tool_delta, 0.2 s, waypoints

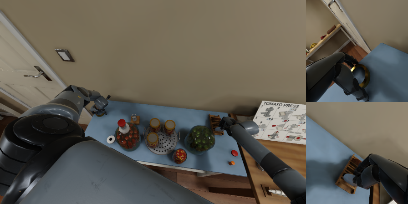R 495 745 333, -1 100 -6, 16 6 99, 0, tips 16 41 123, 24 54 125, 6 54 124, -13 40 63. L -457 815 502, 0 100 1, 98 0 -22, 90, tips 17 7 123, 28 -100 125, 6 -100 125, -13 -40 66. Base. Head 25 53. Camera 833, 0 80 60, 100 0 0

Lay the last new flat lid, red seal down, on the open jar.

R500499464500500500500t506533483i498481491m500483490r500500497 L500500500500500500501t500500500i500500500r500499500 B500500500
